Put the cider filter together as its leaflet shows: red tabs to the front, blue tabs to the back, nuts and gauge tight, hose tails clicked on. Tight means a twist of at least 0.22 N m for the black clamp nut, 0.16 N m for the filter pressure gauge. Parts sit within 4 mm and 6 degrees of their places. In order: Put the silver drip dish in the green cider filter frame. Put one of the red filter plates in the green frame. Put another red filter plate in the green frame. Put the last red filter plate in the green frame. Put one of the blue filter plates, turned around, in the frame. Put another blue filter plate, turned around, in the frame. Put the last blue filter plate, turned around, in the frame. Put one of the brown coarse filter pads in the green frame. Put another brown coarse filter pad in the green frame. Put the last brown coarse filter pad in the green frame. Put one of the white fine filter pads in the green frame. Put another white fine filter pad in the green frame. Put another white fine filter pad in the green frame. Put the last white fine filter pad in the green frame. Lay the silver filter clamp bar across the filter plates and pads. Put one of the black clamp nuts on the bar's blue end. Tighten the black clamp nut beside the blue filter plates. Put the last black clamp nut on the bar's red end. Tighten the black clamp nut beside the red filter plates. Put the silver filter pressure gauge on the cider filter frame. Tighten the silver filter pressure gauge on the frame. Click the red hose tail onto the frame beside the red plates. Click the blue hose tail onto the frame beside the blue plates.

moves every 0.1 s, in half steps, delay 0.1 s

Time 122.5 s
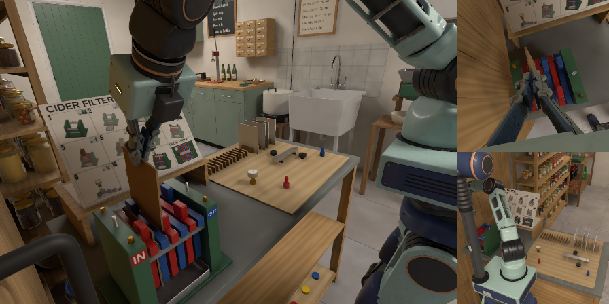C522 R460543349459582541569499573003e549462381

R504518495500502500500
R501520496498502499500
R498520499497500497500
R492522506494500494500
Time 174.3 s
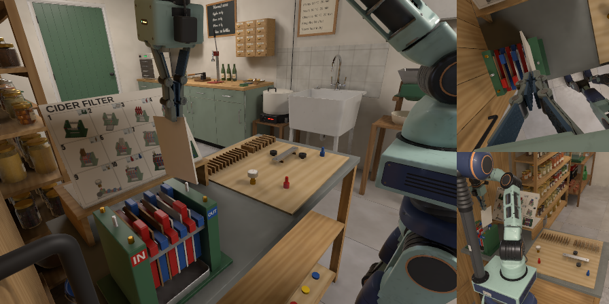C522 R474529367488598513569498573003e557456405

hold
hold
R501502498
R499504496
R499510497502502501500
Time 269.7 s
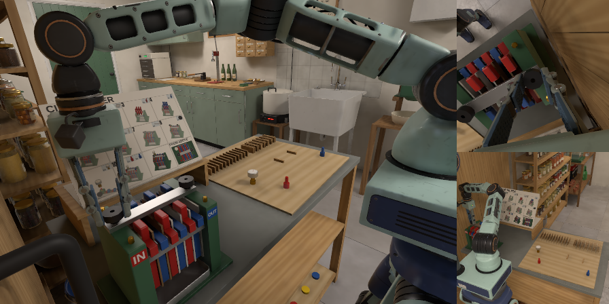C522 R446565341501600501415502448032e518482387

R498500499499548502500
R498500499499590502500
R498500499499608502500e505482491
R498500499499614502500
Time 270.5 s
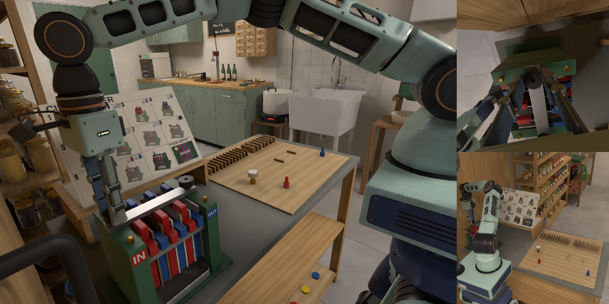C522 R446565341502600500436501577032e520476382

R501500498502614501500
R501502498502614501500e505480478
R501502498502612501500
R501502498503612499500
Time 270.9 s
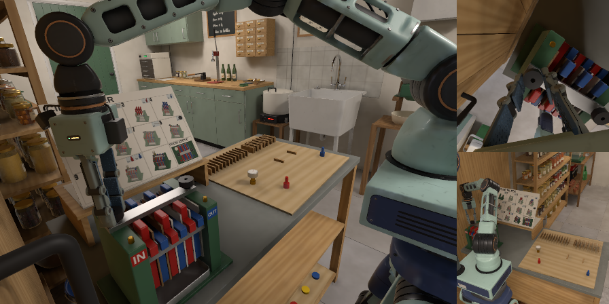C522 R446565342501600499516501599032e522471378

R501502498503612499500
R501502496503614499500e502486473
R501502496503614499500
R499502496503612499500
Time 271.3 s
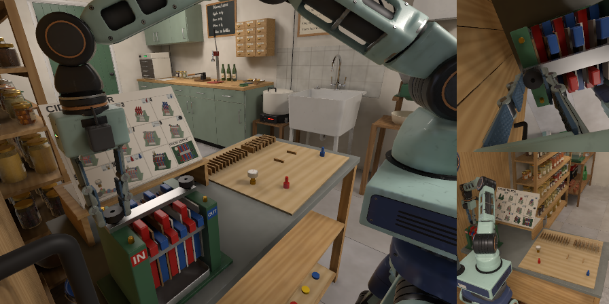C522 R446566342500600500585500553032e523467372

R499502496501614498500
R499502496501614498500e502492473
R499502496501614498500
R499502496500614500500
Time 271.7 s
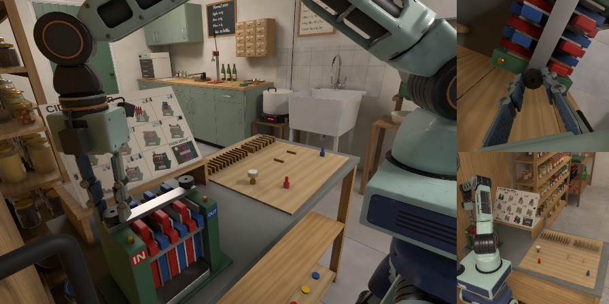C522 R446566342500600501595500470032e524464366

R499502496500612500500
R499502496500606500500
R499502496500564500500
R499502496500524500500
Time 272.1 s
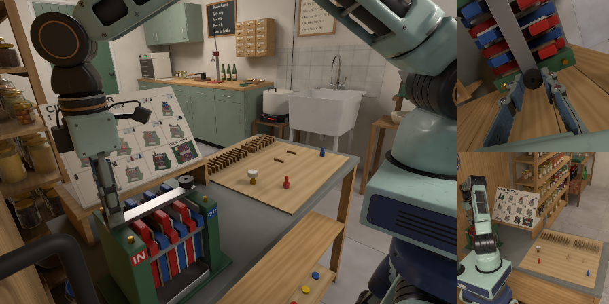C522 R446566342500600501554501416032e525462360

hold
hold
R499502497500498500511
hold
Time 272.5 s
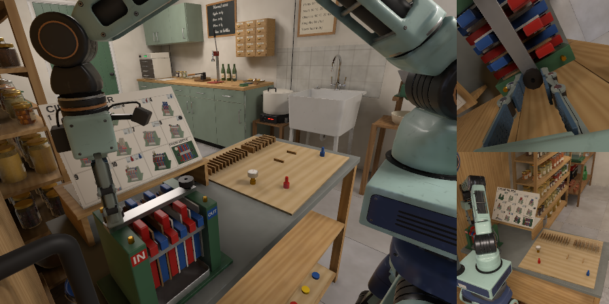C522 R446566342500600501552501414034e525462360

hold
hold
R500500500500492500500
R500500500500452500500e498506520
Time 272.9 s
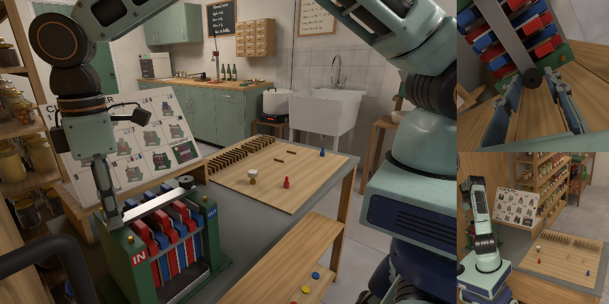C522 R446566341500600501554501416044e525462360

R500500500498410499500
R501500503498392499500
R500500500500388500500
R500500500500386500500
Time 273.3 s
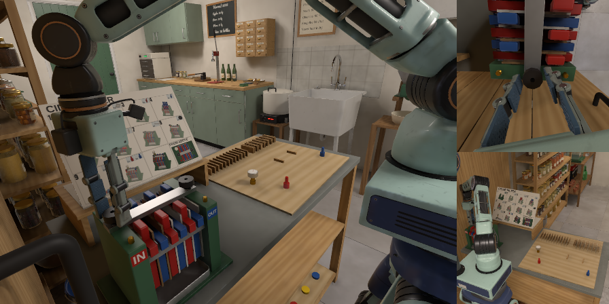C522 R446566341500600500597500475044e524464366

R500500500500386500500e492514531
R499500502501388498500
R500500500501386498500
R501500498500388500500
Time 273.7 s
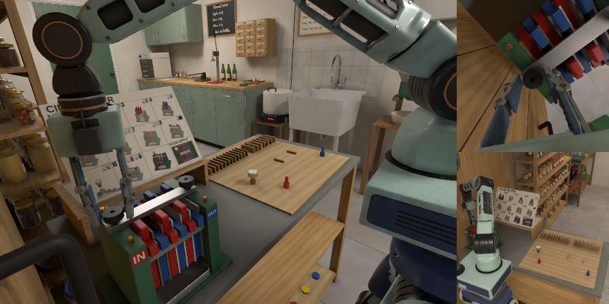C522 R446566341501600500582499558044e523467372

R502502501500388500500e495518530
R500500500498386499500
R497500501499386497500
R498500499500386500500
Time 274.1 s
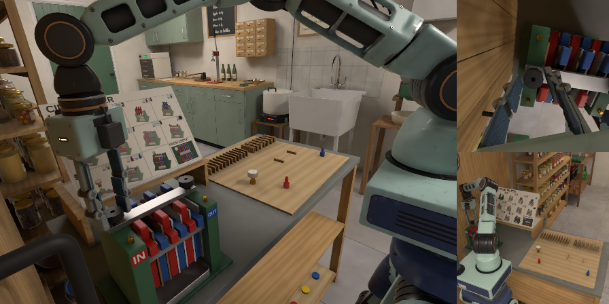C522 R446566341501600500510500599044e521471377

R500500500500386500500e495522523
R501500503500388500500
R500500500500386500500
R501500498500386500500e493520517
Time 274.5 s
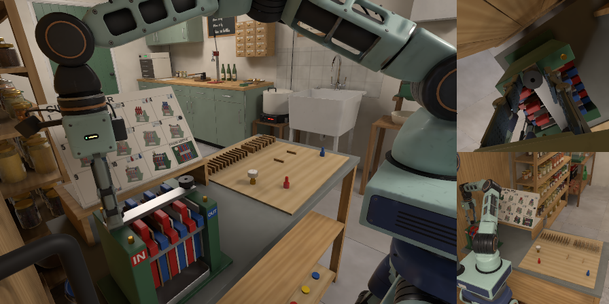C522 R446565342501600500432500573044e521475382

R501500498501386498500
R499500502500388500500
R500500500500388500500e495524517
R500500500500388500500
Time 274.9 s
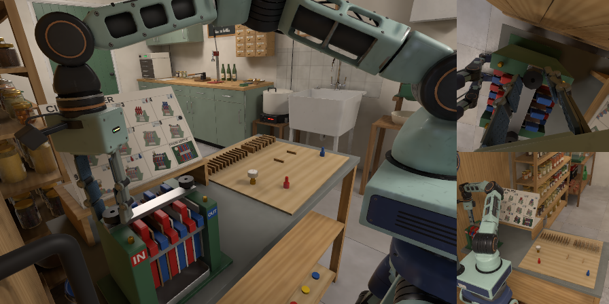C522 R446565341501600501400501496044e519480386

R498502499500396500500
R500500500500432500500
hold
R500500500
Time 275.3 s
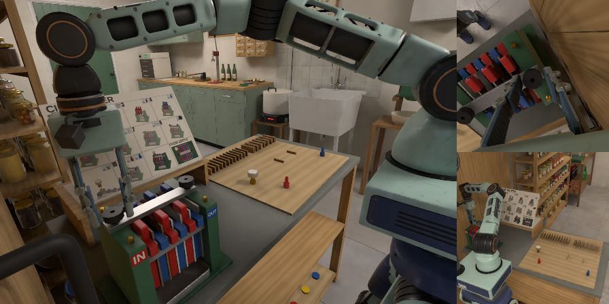C522 R446565341501600501415501448044e519482387

R500500500500500500500
hold
R500500500500500500460
R500500500500500500460
R500500500500500500460
R500500500500500500464
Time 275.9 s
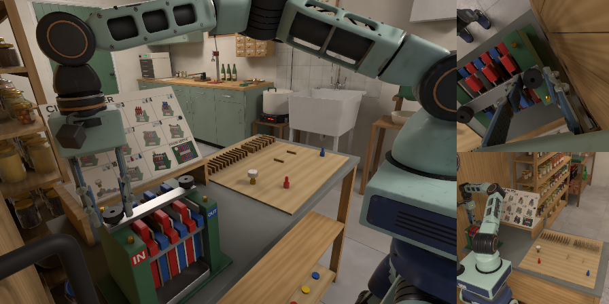C522 R446565341501600501415501448033e519482387

hold
hold
R498500499500508500500
R498500499500546500500e501496498
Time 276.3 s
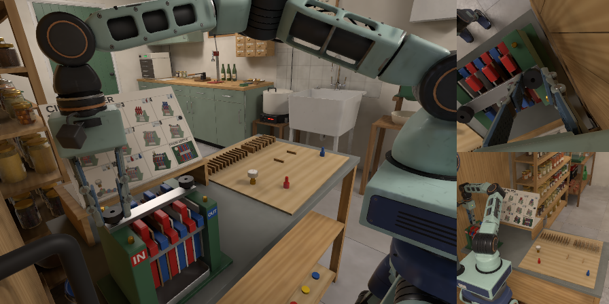C522 R446565341501600501414501448032e519482387

R498500499500588500500
R500500500500606500500
R500500500500608500500e504482487
R500500500502608501500
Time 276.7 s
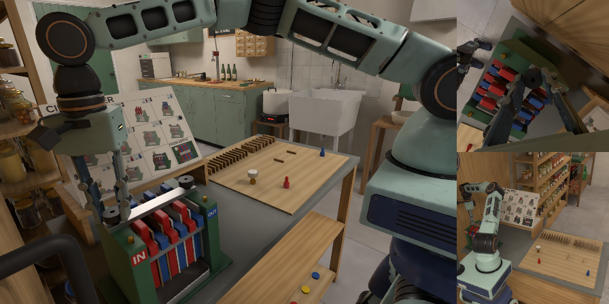C522 R446565341501600500401501510032e520479385

R500500500502608501500
R500500500502610501500e505482485
R501500498502608501500
R501500498502610501500
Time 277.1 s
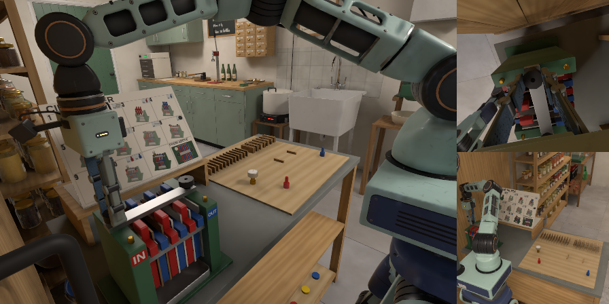C522 R446566342501600500439501579032e520475381

R501500498502610501500
R501500498502606501500e504484480
R501502498502608501500
R501502498502608501500
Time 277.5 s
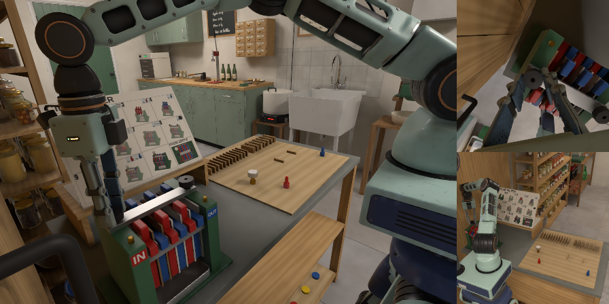C522 R446566342501600500517500599032e522470377

R501502498502610501500
R501502498500608500500
R501502498500606500500e503488478
R501502498501608498500
